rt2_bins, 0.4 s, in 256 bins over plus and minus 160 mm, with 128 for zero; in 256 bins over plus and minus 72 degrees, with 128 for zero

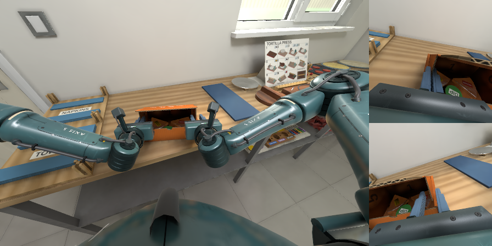R 474 -95 108, 95 1 -30, 1 -100 0, 26. L 497 120 97, 96 0 -28, 0 -100 2, 2. Base. Camera 112 -9 416, 74 -8 -67, -11 -99 0

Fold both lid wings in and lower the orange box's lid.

0 123 89 140 103 164 164 103 128 128 128 128 128 128 246 128 128 128
